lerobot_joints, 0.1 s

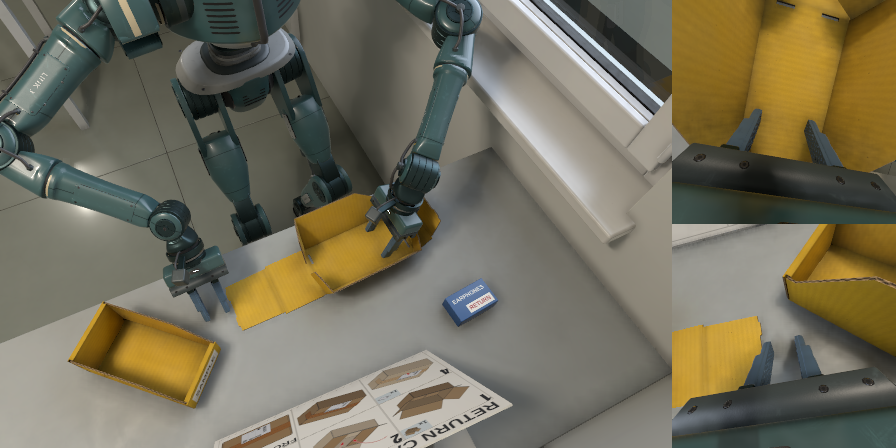R joints 52 66 -84 109 -152 50 71, 490 -319 16, 60 -4 -80, -7 -100 0, 31. L joints 79 21 -106 70 -77 54 -51, 525 49 17, -2 -33 -94, -100 7 -1, 61. Torso joints 372. Base. Camera 892 -262 907, -44 24 -87, 51 86 -1
{"right_j1.pos": 52.1, "right_j2.pos": 65.5, "right_j3.pos": -84.0, "right_j4.pos": 108.9, "right_j5.pos": -152.2, "right_j6.pos": 50.0, "right_j7.pos": 71.2, "right_grip.pos": 28, "left_j1.pos": 79.1, "left_j2.pos": 20.8, "left_j3.pos": -106.0, "left_j4.pos": 69.7, "left_j5.pos": -76.9, "left_j6.pos": 54.4, "left_j7.pos": -51.2, "left_grip.pos": 55, "t1.pos": 372.1, "forward.pos": 0.0, "left.pos": 0.0, "turn_left.pos": 0.0}

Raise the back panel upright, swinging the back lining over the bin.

{"right_j1.pos": 52.0, "right_j2.pos": 63.8, "right_j3.pos": -83.9, "right_j4.pos": 108.7, "right_j5.pos": -152.5, "right_j6.pos": 51.4, "right_j7.pos": 71.7, "right_grip.pos": 28, "left_j1.pos": 77.9, "left_j2.pos": 20.4, "left_j3.pos": -106.2, "left_j4.pos": 68.5, "left_j5.pos": -77.1, "left_j6.pos": 53.7, "left_j7.pos": -52.1, "left_grip.pos": 55, "t1.pos": 371.0, "forward.pos": 0.0, "left.pos": 0.1, "turn_left.pos": 0.0}
